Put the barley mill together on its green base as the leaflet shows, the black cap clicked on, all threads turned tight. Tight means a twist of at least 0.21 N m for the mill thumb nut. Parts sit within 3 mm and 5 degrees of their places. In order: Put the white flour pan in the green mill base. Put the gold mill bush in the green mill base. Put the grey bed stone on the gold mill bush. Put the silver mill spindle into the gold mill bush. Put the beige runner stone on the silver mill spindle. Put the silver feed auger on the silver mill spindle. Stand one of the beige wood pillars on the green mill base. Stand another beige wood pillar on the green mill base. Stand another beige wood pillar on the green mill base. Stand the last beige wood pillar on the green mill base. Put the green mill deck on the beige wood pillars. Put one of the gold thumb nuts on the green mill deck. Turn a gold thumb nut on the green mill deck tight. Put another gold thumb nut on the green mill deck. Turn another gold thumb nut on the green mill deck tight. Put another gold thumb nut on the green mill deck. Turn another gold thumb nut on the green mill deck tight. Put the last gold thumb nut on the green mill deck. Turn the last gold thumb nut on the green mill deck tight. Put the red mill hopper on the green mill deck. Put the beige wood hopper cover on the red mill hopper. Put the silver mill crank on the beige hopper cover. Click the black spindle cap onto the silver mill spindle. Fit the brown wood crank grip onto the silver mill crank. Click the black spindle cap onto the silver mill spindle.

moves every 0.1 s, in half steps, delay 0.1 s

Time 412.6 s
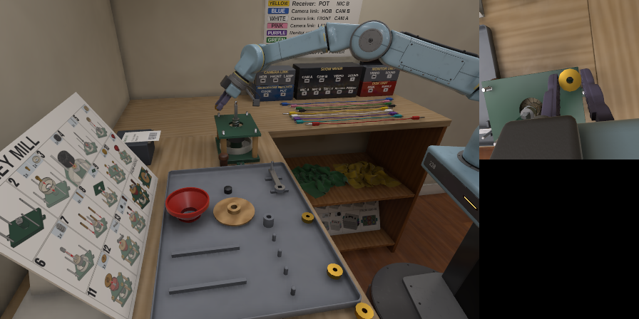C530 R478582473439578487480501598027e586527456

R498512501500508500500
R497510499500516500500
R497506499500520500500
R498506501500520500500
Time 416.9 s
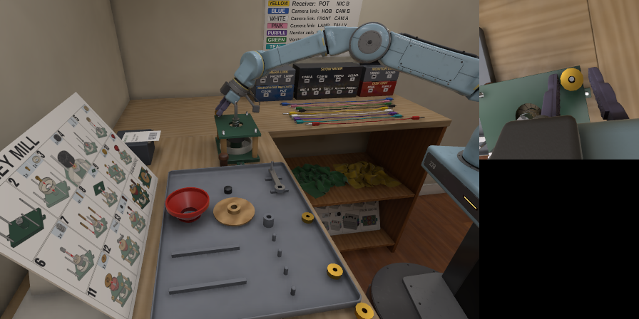C530 R478587473440579487479500598036e585529457

hold
hold
R499500498500500500495
hold
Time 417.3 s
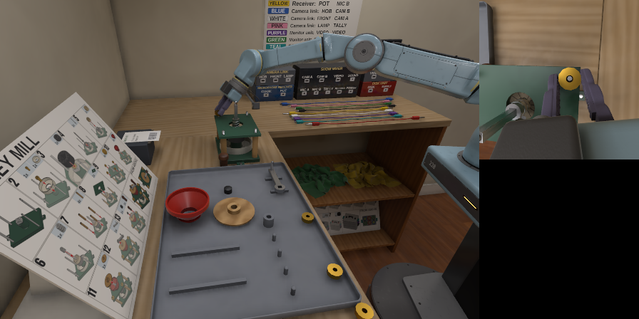C530 R479587473443579477463500593026e585536460

R498500497500504500500
R496500497500526500500
R493500499500550500500
R493502499500562500500e492444440
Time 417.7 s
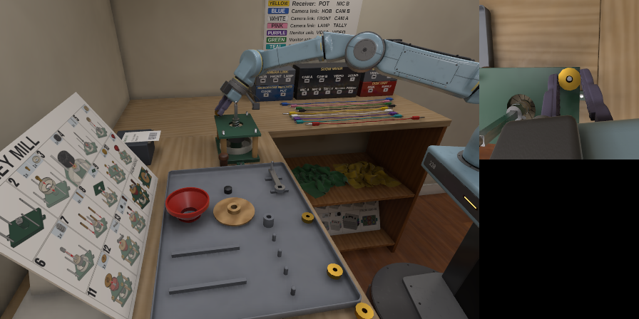C530 R479587473441579481470500595026e586533459

R493500499500560500510
R496500500500538500500
hold
hold
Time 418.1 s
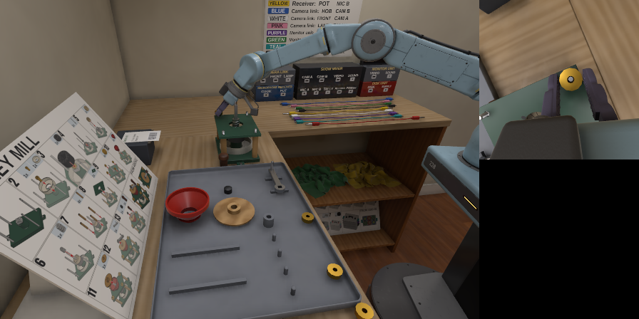C530 R477587473438579505509500600034e583524448

R500500500500496500500
R503502496500474500500
R508502493500450500500
R508500498500438500500
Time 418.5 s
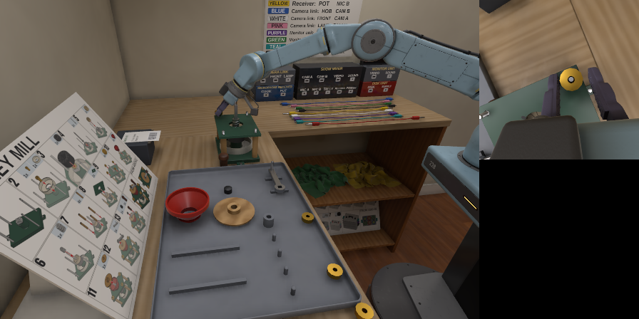C530 R477587473438579501502500600036e584525450

R505496502500440500488
R504500503498462501500
R504500503
R502500499500498500493
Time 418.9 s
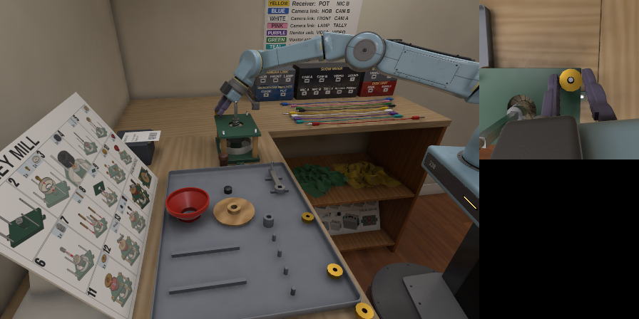C530 R479587473442578478464500593028e585535459

R502500499499506498500
R497500499499528498500
R496500500500550500500
R494502501500562500500
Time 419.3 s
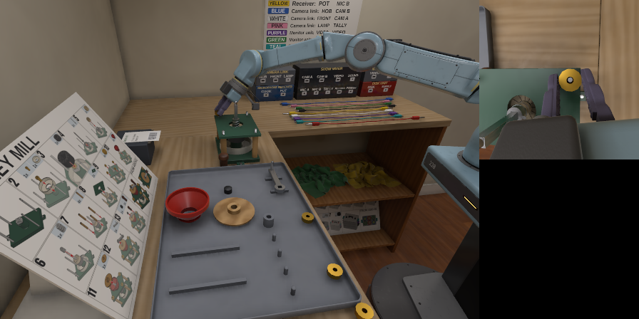C530 R478587473441578482470500596027e585533459

R495500503499560498510
R498500501499538498509
R500500500500516500500
hold
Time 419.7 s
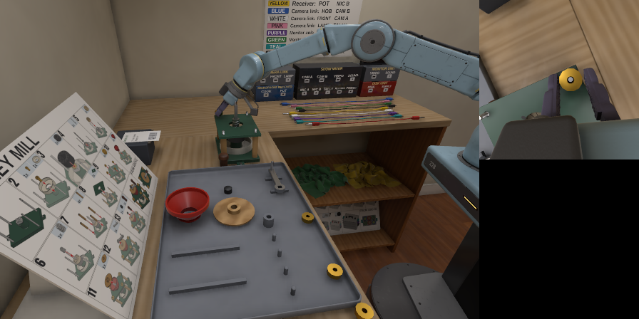C530 R477587473439579505508500600036e584524448

R500500500500496500500
R503500496500472500500
R506502494500450500500
R508500498500440500500
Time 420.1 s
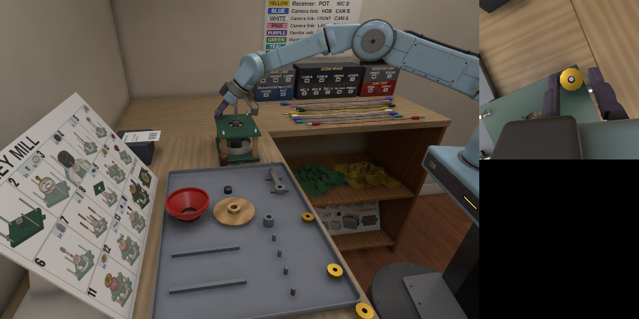C530 R478587473438579501501500600036e584525451

R507498501500440500488
R505498504498460501500
hold
hold
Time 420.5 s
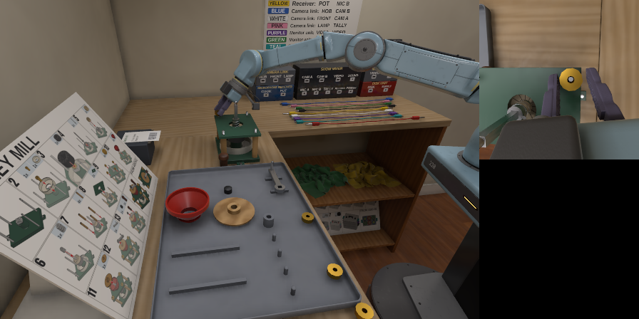C530 R479587473442579478464500593029e585535460

R501500497500504500496
R496500497500526500500
R493500499500552500500
R493500499500562500500
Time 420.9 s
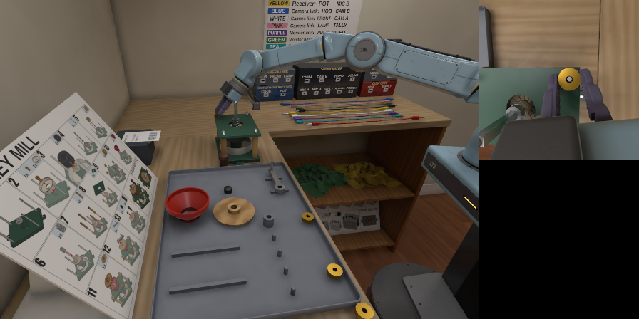C530 R479587473441578481470500595026e585533459

R493500499500560500500
R496500500500538500500
hold
hold
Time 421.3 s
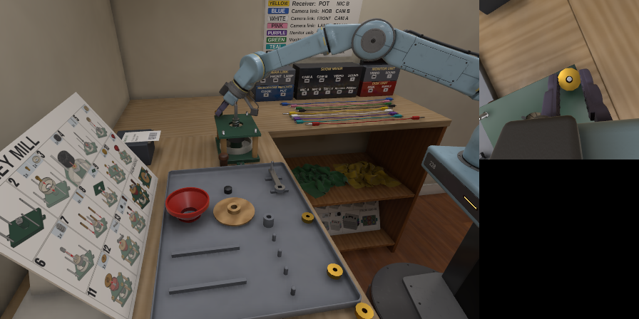C530 R477587474438579506509500600025e584524449

hold
R499500498500500500511
hold
R500500500
